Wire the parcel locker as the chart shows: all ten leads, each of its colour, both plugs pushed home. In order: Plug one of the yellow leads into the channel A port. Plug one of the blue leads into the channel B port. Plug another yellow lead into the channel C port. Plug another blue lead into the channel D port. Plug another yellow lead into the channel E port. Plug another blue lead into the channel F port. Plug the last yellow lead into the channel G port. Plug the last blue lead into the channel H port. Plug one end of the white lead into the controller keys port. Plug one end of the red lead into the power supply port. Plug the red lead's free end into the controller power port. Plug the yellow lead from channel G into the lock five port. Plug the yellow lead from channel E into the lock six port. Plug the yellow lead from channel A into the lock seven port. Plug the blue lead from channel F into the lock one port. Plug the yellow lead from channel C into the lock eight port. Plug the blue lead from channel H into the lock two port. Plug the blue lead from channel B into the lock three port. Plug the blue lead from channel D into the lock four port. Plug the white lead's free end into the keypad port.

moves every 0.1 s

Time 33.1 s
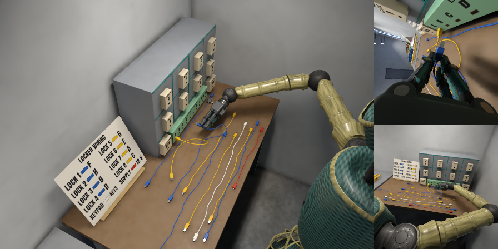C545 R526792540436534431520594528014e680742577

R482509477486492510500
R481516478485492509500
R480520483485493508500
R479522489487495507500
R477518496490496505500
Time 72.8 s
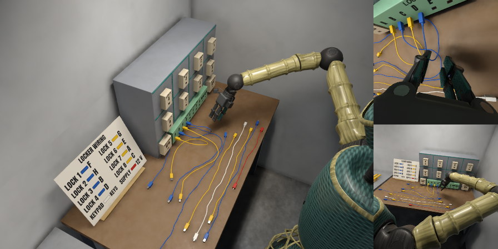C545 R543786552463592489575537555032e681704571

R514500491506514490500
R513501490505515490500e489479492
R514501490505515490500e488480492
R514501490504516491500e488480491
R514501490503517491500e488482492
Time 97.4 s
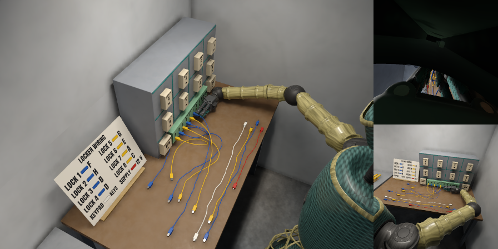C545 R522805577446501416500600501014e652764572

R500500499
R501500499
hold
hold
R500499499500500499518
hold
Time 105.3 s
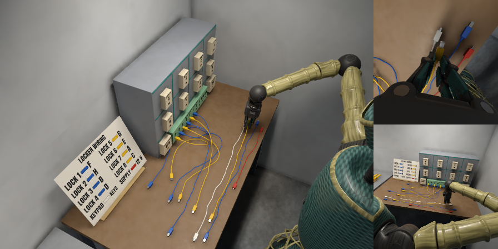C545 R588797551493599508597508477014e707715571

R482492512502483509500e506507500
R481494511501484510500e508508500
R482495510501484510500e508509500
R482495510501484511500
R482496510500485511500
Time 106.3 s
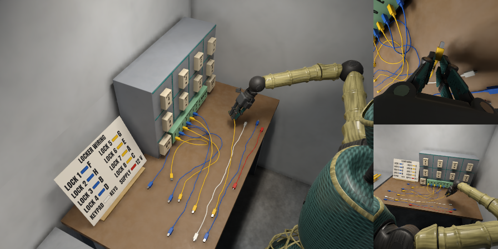C545 R569793563454588491583546532014e714724571

R484498508494487513500
R484498509494487513500
R484498509493487513500
R484498509492488513500
R484499509491489513500
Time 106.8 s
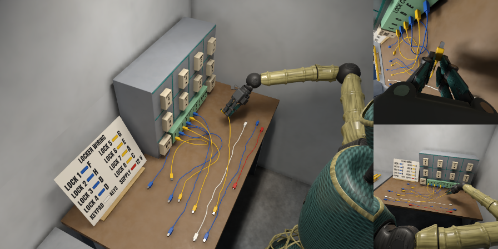C545 R560792568440573467560568543014e712728572

R484499508490489513500
R484500508490489512500
R484500509489490512500
R483501509488490512500
R483502509488490512500
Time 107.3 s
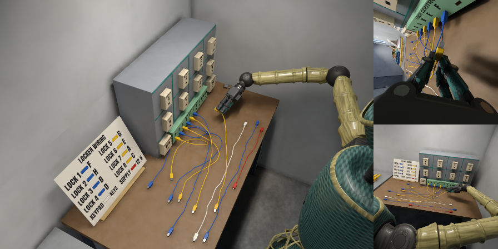C545 R551792573436550442534587537014e701735575

R483504509487491511500e469521505
R484506509487492511500
R485511509486492510500
R486515507486492510500
R487519506486493509500
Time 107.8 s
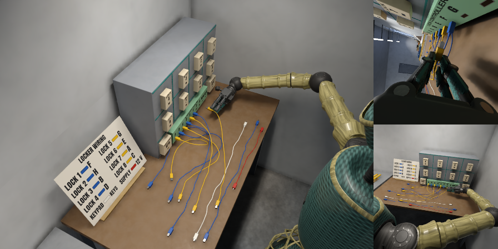C545 R543797579440520423511598517014e682746577

R488519506487494508500
R485515507490495506500
R482511507493497503500
R483507506
R486504505499500500500
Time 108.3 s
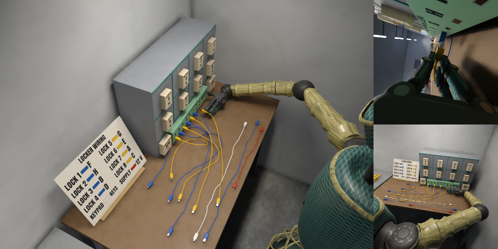C545 R535804583445502417501600501014e663758575

R492501503
R497500500
hold
hold
hold
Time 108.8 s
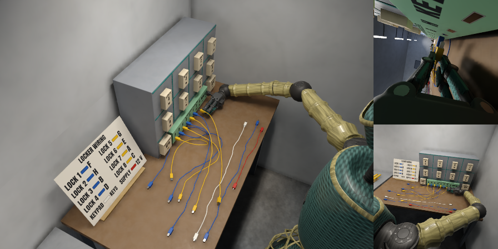C545 R533805584445501417501600501014e660758574

hold
hold
hold
hold
hold
hold
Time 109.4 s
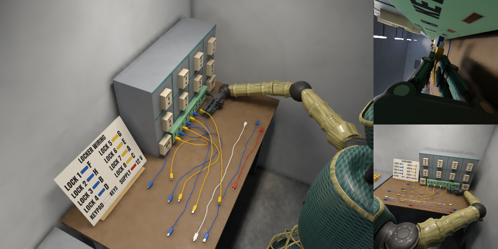C545 R533805584445501417501600501014e660758574

hold
hold
R495499501
R490499503
R489500503
R492500503
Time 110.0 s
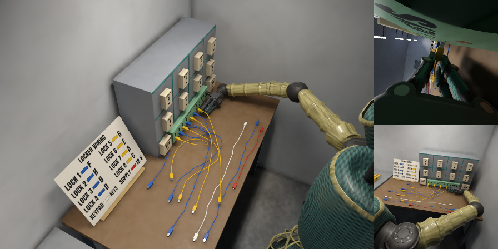C545 R529805585445501416501600501014e656759573

R496499502
hold
hold
R497500502
R494500503
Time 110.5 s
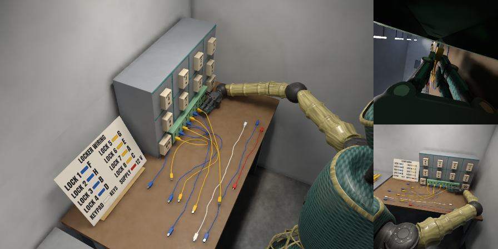C545 R528805586445501416501600501014e653760573

R492500504
R491499505
hold
hold
R495500501
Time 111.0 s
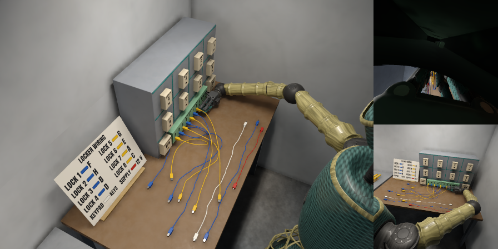C545 R527805587446501416501600501014e650760572

hold
hold
R497499500
R500499499
R501500499
hold
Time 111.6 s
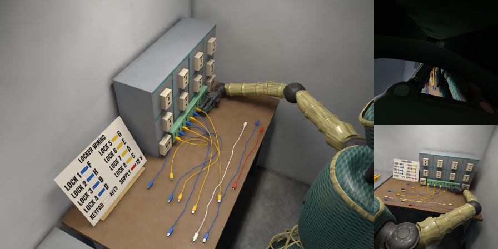C545 R527805587445501416501600501014e651760572

hold
R499499499501500500518
hold
hold
hold
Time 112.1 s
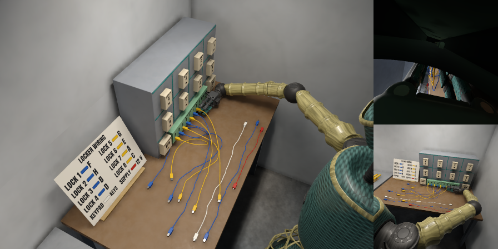C545 R526805587445502417501600502032e651760572

hold
hold
hold
R507499508
R513496516
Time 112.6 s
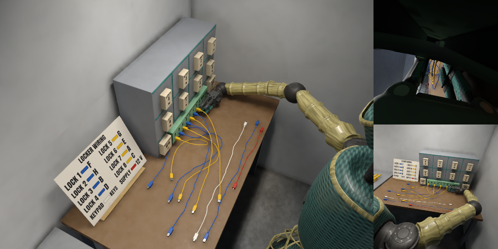C545 R529805590445502417501600502032e652760573

R516485518501502499500e515494504
R516473513503504498500
R515466505507508496500
R513466497510511494500
R516472493511512493500
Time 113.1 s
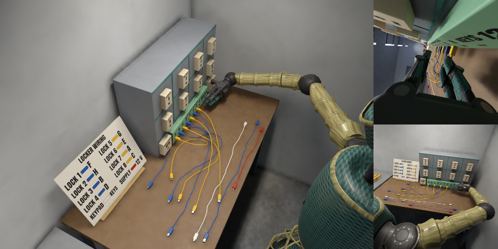C545 R537790593435515426509599512032e670748576

R519479491511513492500
R521487490510513491500
R522493489510513491500
R522497489510513490500
R522498489509512490500
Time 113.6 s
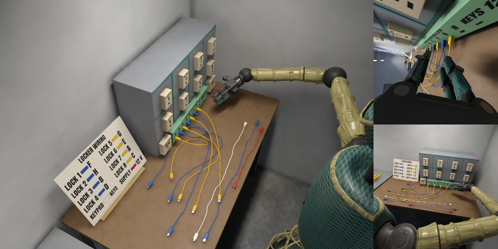C545 R548785588423539449530592526032e699736576

R521498489508512490500
R520499490508512489500e534492492
R519499490508512489500e530494492
R519500490507512488500e527494492
R519500490506513488500
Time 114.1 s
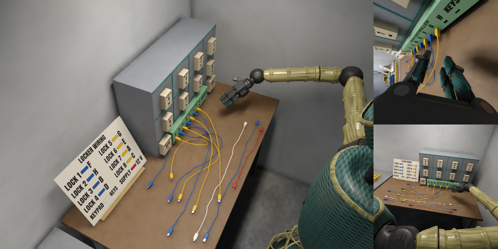C545 R559785583424560475554580528032e718732571

R519500491505513488500
R519500491505512487500
R519501491504512487500
R519502490504513487500
R520502490503513486500
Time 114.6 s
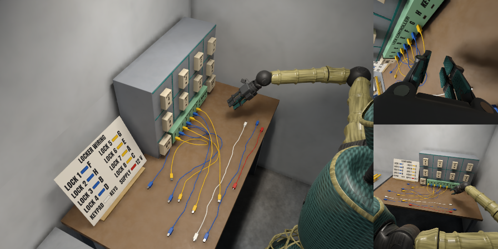C545 R570785578436577498576563518032e726731569

R519501491502513486500
R519502491502513486500
R520502490502513486500
R521502490501513486500
R522503490500512485500
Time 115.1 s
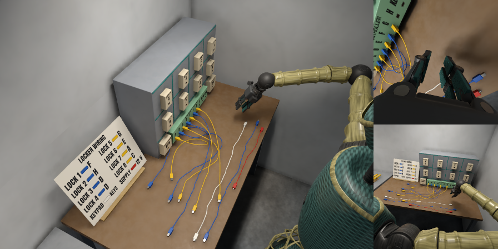C545 R581786573458590513591542499032e726728568

R522503489499512485500e492490502
R523503489498513486500e492492502
R524504488498513486500e492492502
R525506487497513486500e492490501
R526508486496513486500e492492501
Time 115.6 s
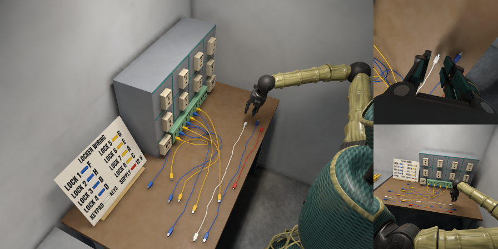C545 R595789567485597517595519475032e723724569

R525510487496512487500
R523514489496510488500
R517518492496508490500
R511520494496507492500
R508519496498505495500
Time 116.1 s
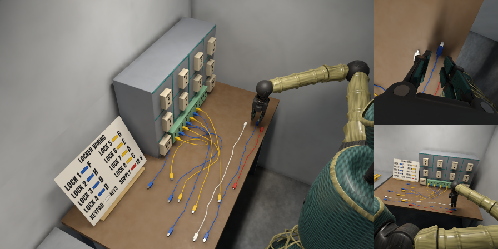C545 R604798563504599512591501458032e720722569

R505514498499502497500
R503507499
hold
hold
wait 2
R499509499500500500489
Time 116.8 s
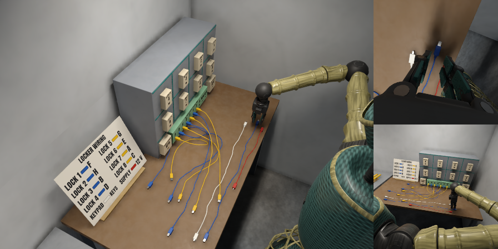C545 R605800563506599511590499457032e720722570

R499519499
R500520500
R500516500
R500512499
R499509499
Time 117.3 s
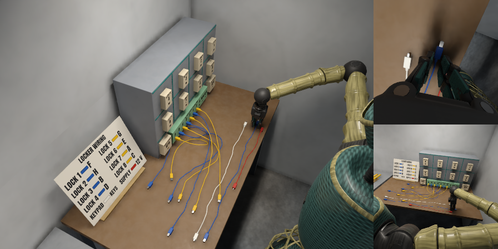C545 R605810563506599511590499457021e717723570

R499506499
R500503499
hold
R500500499500500500479
hold
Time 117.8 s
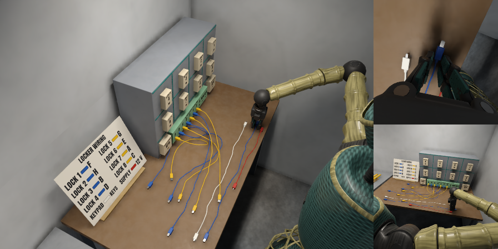C545 R605812562506599511590499457016e717723570

hold
hold
hold
hold
R500485500500498500500e506504499
R501470501500496501500
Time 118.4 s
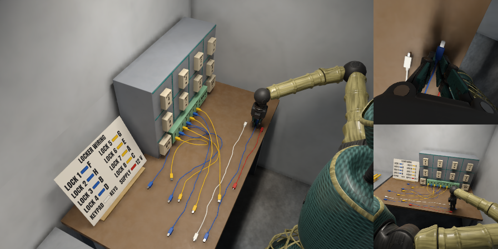C545 R605807563505599511591500459014e718724570

R505464507500491501500
R508466513501486500500
R510474519500483500500
R510483523500482500500
R510489523499482500500
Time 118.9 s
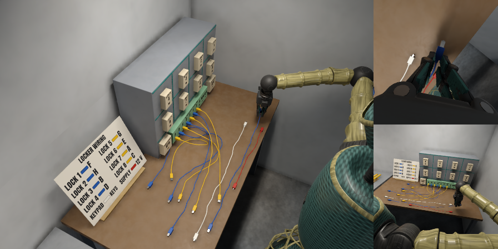C545 R610793572500599512599501487014e729730567

R508491521499482500500
R505491520498482501500
R502491519497483501500
R499491519497483501500
R495491519497483502500
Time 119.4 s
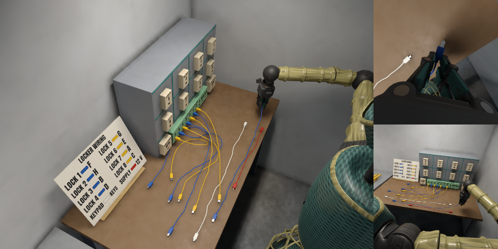C545 R611789583496600505598503521014e733734566

R489491519496483503500
R484491518495483504500
R479491516494484504500
R475492513493485505500
R471493508492486507500
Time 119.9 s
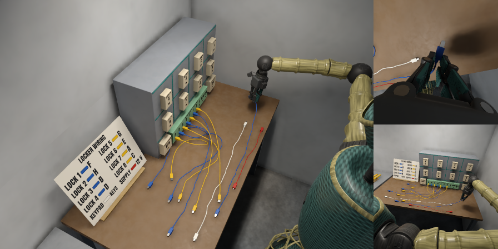C545 R600785592488599490586515549014e725725568

R469494504492487508500
R470495501491488508500
R470496499490488509500e476495506
R471498498490490511500e480498505
R473500497489491511500e480500505
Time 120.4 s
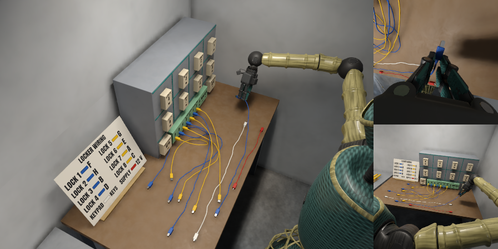C545 R584783593477592469569538561014e712719571

R474500496488492512500
R475502496488494513500
R478503496488495513500
R480503496488495513500
R481504496488496513500
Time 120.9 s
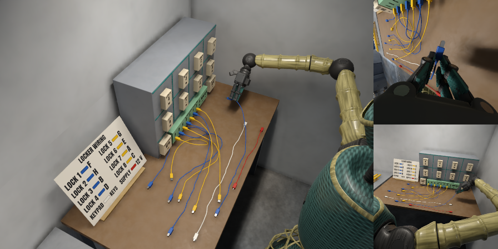C545 R571784591463575446550566557014e702722573

R481505495487497513500
R482506496487498514500
R483506497487498514500
R482507497487499513500
R481508497487499513500
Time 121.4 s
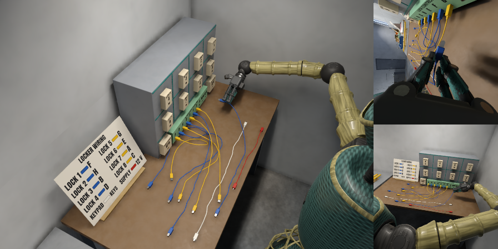C545 R561788589450549429528587540014e694729576

R480509497486499513500
R479511497485499512500
R477515497485499511500
R477519499485500510500
R480523502486500509500
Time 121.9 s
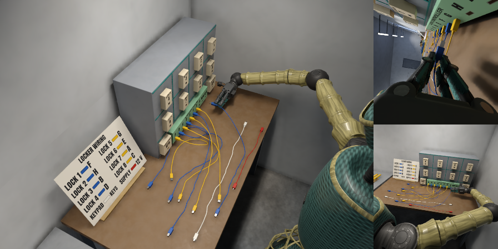C545 R549796589444516419508599515014e678741577

R483525505487499507500e465535498
R482521507490499505500
R480515508494500503500
R482507507
R486503504499500500500
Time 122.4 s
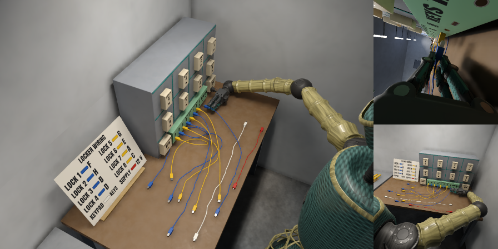C545 R539804593445502417501600502014e660755575

R493500502
hold
hold
hold
hold
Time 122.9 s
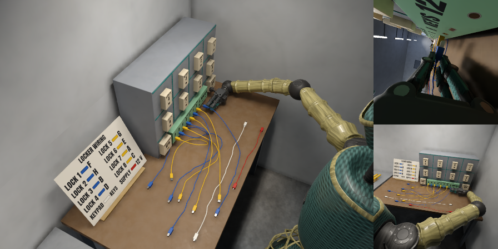C545 R538805594445502417501600501014e658756574

hold
hold
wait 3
R495500501500501500500
R491500503500502500500
R490500504
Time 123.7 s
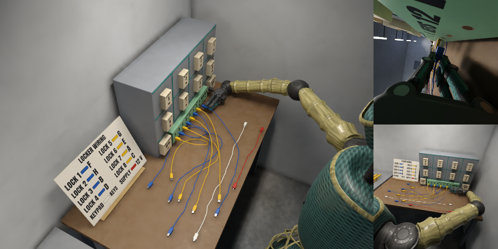C545 R536805595443502418501600501014e656756574

R492499504
R495498502
R497499500
hold
hold
R496500501
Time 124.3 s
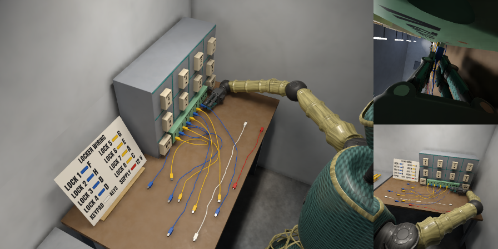C545 R534805596443502418501600501014e653757573

R494500503
R492500503
R491500504
hold
hold
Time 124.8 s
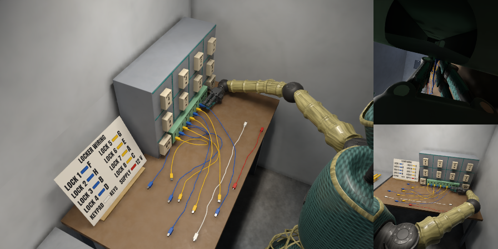C545 R532805597445502417501600501014e648758572

hold
R497499499
R499499498
hold
R500500499
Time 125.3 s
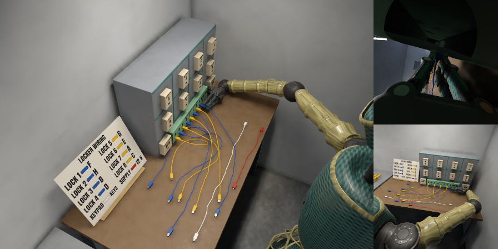C545 R532805597443502418501600501014e650758572

hold
hold
R499499499500500500518
hold
hold
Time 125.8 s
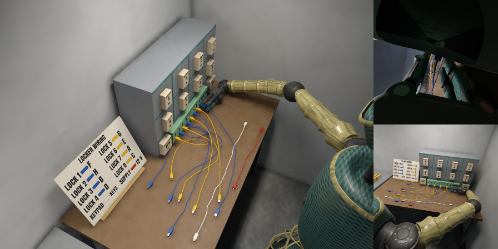C545 R532805597443502418501600501032e650758572

hold
hold
R500500499
hold
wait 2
R507496507
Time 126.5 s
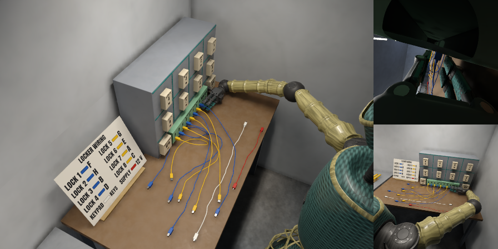C545 R532805597443502418501600501032e650758572

R513491514
R515478512502502499500
R513465503505505497500
R516460495509509495500
R520465489512511494500
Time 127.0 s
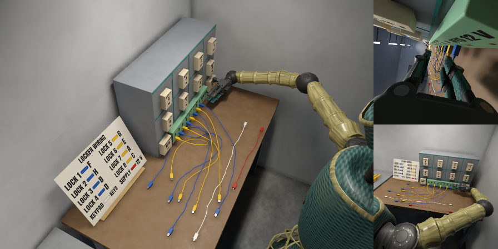C545 R541790600436512425507599510032e666746576

R524475482512512493500e573468503
R527485477512512492500e574478498
R527491476511512491500
R525495476510512490500
R521497478510512489500
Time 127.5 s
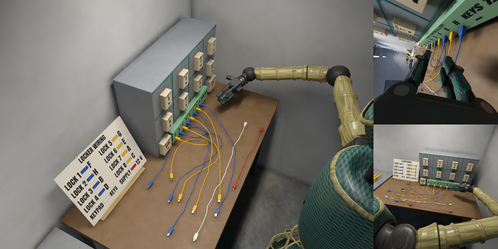C545 R554784588424537446527593527032e703733575

R518498481509512488500
R516499483508512488500
R515500485507512488500
R513501487506513488500
R512501489506513487500
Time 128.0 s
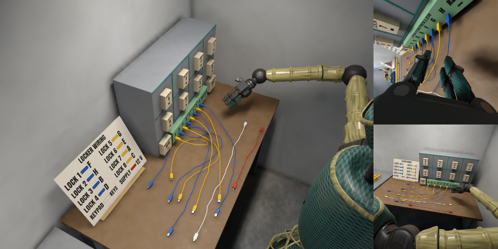C545 R563784580425560472553580529032e720729570

R511501489505513486500e509493496
R510501490505513486500e505490497
R510502491505513486500
R509501491504513486500
R509502492503513486500
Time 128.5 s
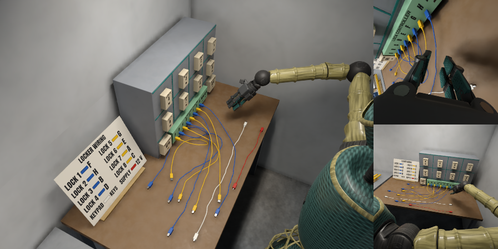C545 R568785575439579495577561519032e723723569

R509503493503514486500
R510503492503514486500
R510502491502513486500e483477500
R510502490501513486500e480474499
R510504490501514486500e476470498
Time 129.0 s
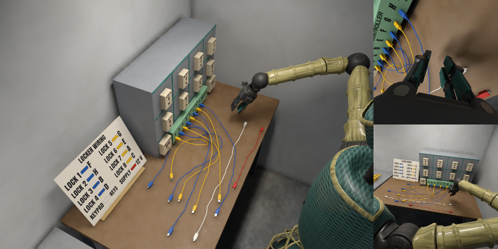C545 R574786571461591512592540499032e716710568

R511504490500514485500e475471498
R512504488499513485500
R514506487499513486500
R515508485498513486500
R515511484497512487500
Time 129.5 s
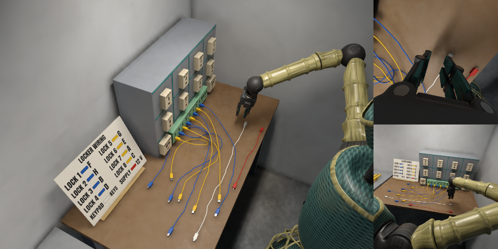C545 R582790564488598517595516474032e703697566

R514514486496511488500
R511517489496510490500e481495501
R508519493497508492500
R505518496498505495500
R503513497499502497500
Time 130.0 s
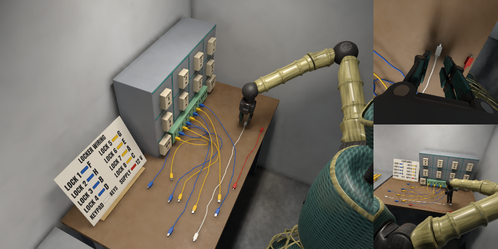C545 R586799560505599512592500460032e693693566

R502507498
hold
hold
hold
hold
R500509499
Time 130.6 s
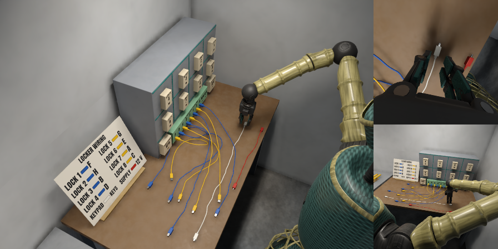C545 R587801560505599512592500460032e692693566

R500519499e494507503
R499521500e494508504
R499517500
R500512499500501501500
R500509499
